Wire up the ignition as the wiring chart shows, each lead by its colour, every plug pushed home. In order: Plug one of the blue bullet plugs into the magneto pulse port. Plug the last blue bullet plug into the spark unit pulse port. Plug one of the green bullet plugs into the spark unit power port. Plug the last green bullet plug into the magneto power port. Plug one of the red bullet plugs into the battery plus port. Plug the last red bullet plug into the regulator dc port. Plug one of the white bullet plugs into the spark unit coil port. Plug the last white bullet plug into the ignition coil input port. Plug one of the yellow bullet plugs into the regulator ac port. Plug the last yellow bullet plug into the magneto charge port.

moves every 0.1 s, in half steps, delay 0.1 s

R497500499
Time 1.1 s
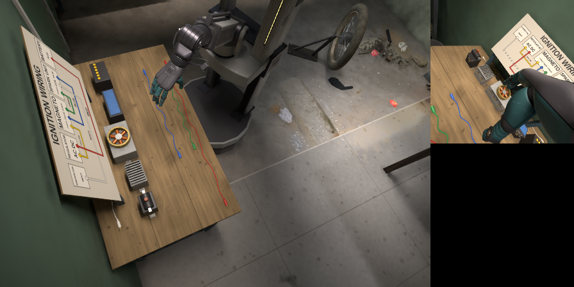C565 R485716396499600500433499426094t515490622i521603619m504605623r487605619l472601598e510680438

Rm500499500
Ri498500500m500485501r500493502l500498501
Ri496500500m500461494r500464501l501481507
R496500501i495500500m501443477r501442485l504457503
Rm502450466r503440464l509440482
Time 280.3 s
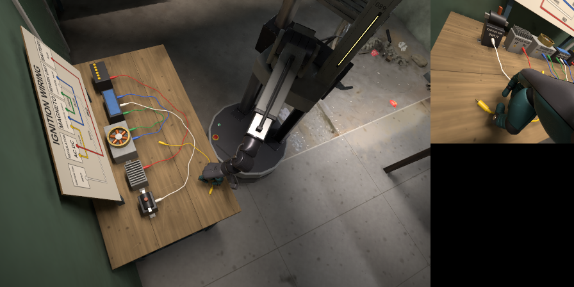C565 R532788330502598480402506521002t518532603i519561604m506536586r491531578l482532570e570733357

R517530472498522501500i499504502m500501501
R510520481r500501501
hold
hold
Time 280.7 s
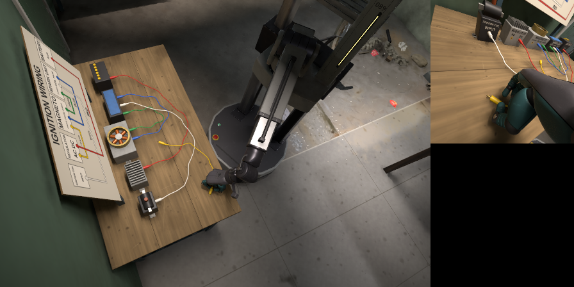C565 R535792325499598478406506534002t518533603i518562604m506537586r492532578l482532570e573738349

hold
R497514493500508500500
R495524487500516500500
R497528486
R500524494
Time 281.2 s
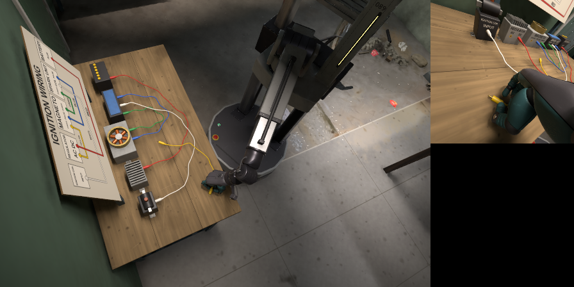C565 R534794324498598478408506539003t518532604i518563605m506537586r492532578l482532570e573740346

R501518497
R499514498
R499510498
hold
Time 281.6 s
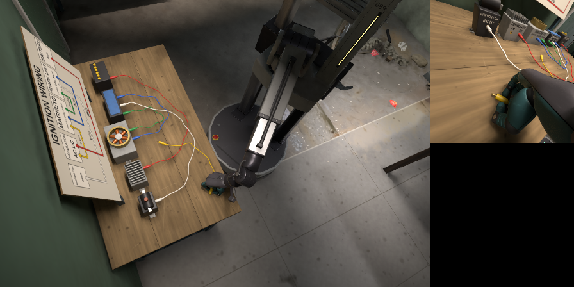C565 R534798323497598478409506540003t518532604i518563605m506537586r492532578l482532570e572743345

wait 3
R501506497
hold
hold
Rt500503500i500497500
Rt500505501i501496500
Rt500504500i501496499
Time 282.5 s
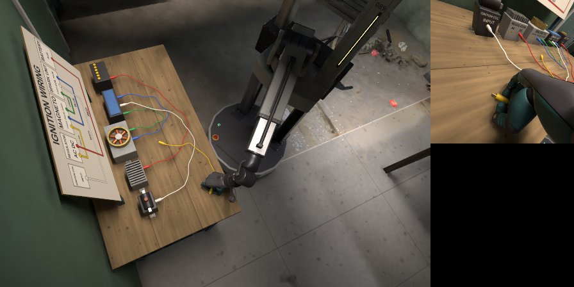C565 R534798324497598478409506540000t518534604i519561604m506537586r492532578l482532570e572743345

Rt500503500i501496499
Rt500504497i500494497m500499499r500499498l501500499
Rt501511493i502489493m500498496r500499496l501500497
R499506498t502517489i503485489m500498496l502499496
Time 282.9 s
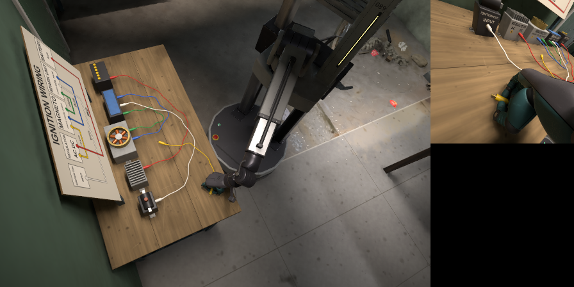C565 R534798324497598478409506540000t518536604i519558603m506536586r492531578l482532570e572743345

Ri503486490m500498496r500499496l502499496
R499506498t502518488i502485490m500498496r500499496l502499496
Rm500499496r500499496l501499496
Ri503486491m500499496r500499496l501499496
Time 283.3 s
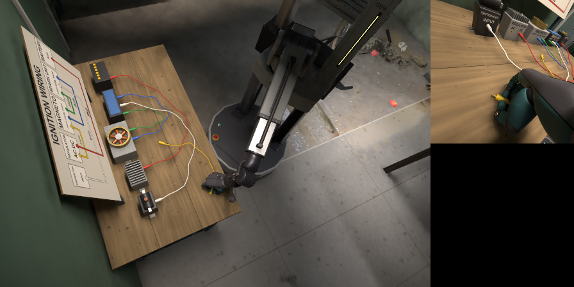C565 R534798324497598478409506540000t517537604i520556602m507534580r492530573l484530564e572743345

Rt503518488m500499496r500499496l501500497
Rm500499496r500499496l501500497
Rm500499496r500499496
Rm500499496r500499496l500501498
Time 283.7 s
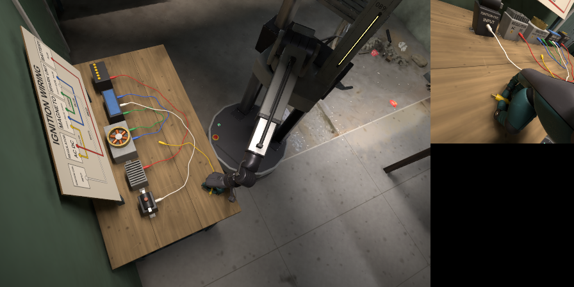C565 R534798324497598478409506540000t518537604i519556602m507533576r492529569l484530560e572743345

R501508497m500500496r500500496
hold
R501498497
R499490498m500500498r500500497l500500499
R495474498500504500500
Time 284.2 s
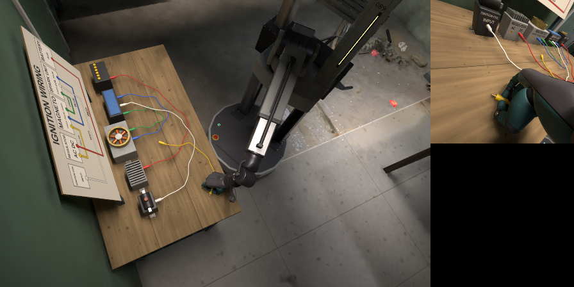C565 R534798324497598478409506540000t518537604i519556602m507532571r492529566l483531557e572743345

R487456501500508500500
R476440505500514500500
R465428509503524501500
R449436513503530501500
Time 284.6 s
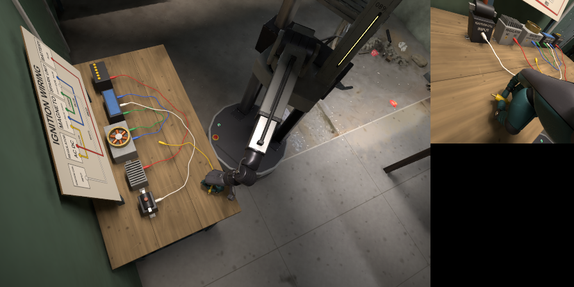C565 R532789324496598478411507545000t518537604i519556602m507532570r492529564l483531556e570735345

R430458518503534501500t503518486i503486491
R411482525501534502500
R406498527501532502500
R404504528503532501500
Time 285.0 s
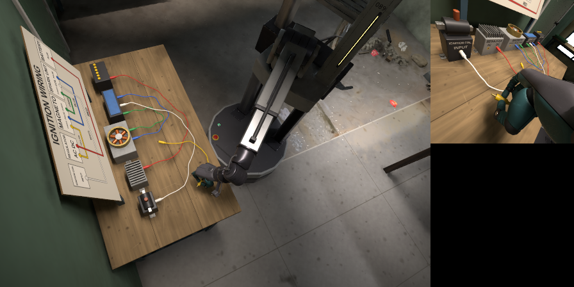C565 R518779329491598481424506564000t518537604i519557603m507532570r492529564l483531556e558727342

R404504528503532501500
R405510526503532501500
R409524526503532503500
R419538522503530503500
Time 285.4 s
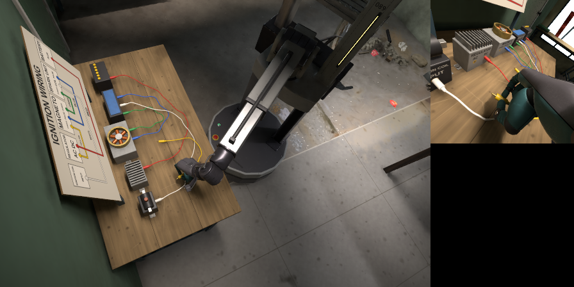C565 R497779336487598484441505580000t519538604i519557603m507532570r492529564l483531556e538727340

R432544519503526501500
R447542514501520502500
R461536511501512502500
R477524507
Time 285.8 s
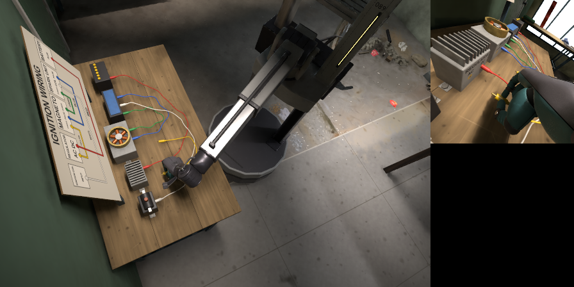C565 R483787340484598488457504590000t519538604i519557603m507532570r492529564l483531556e523735338

R490512502500502500500
hold
hold
hold
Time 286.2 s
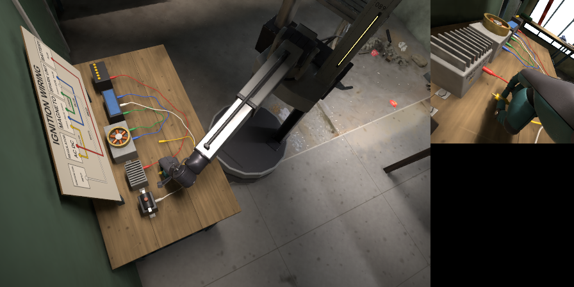C565 R479789342483598489459504591000t519538604i519557603m507532570r492529564l483531556e519737339

R478504487501500497500
R457504478502500495500
R450504476504500494500
R461502481
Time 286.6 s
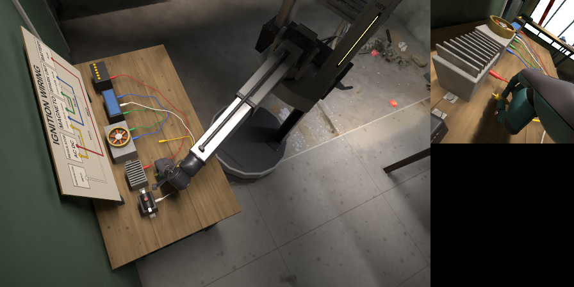C565 R474790339485598490459503591000t519538604i519557603m507532570r492529564l483531556e515737336

R475502486
R486502490500500500500
R489504494
R492504495
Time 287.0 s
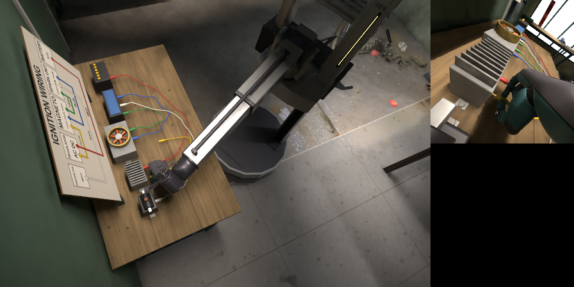C565 R469789337486599491459503591000t519538604i519557603m507532570r492529564l483531556e508737333

R493504494
R493502494
hold
hold
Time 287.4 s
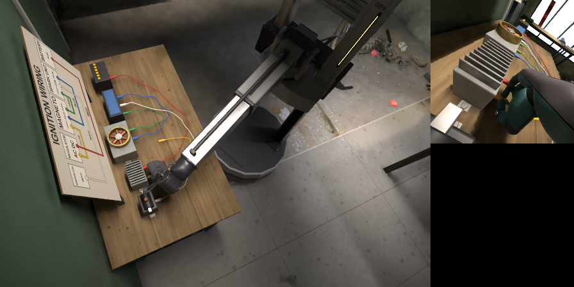C565 R468789337486599491459503591000t518538604i519557603m507532570r492529564l483531556e507737332

hold
hold
R493504494500506500500
R488504492500512500500
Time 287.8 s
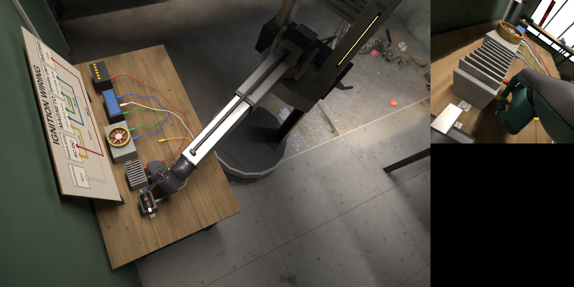C565 R468789337486599491460503591000t518538604i519557603m507532570r492529564l483531556e507737332

R486504490500514500500
R486504490500512500500
R486506490500508500500
R486506490
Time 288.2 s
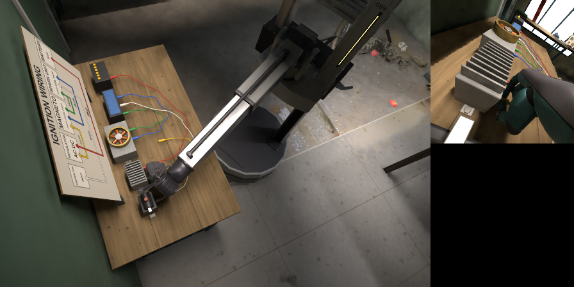C565 R466789336485599491467503594000t516538604i519557603m507532570r492529564l483531556e504737329

hold
R492504495
hold
hold
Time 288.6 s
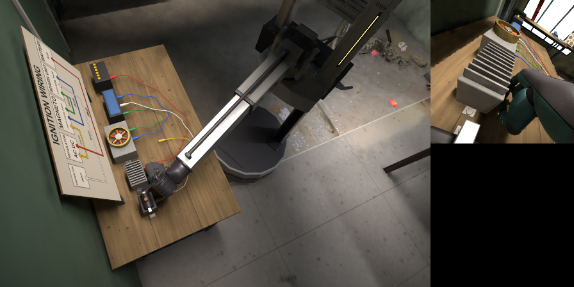C565 R465789335485599491469504595000t516538604i519557603m507532570r492529564l483531556e502737329

R497504497502494499500t505518485i503486491
R502504499502486499500
R504504500502484499500
R506504500500488500500
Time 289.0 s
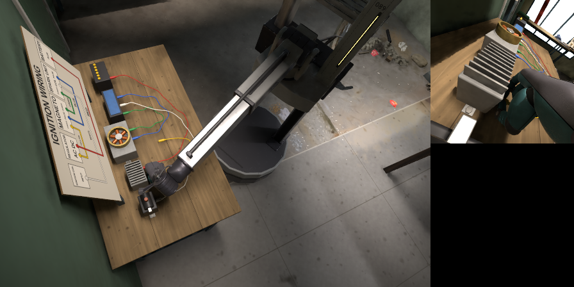C565 R465789335485599491465503594000t517538604i519557603m507532570r492529564l483531556e504737330

R504504500500494500500
hold
hold
hold
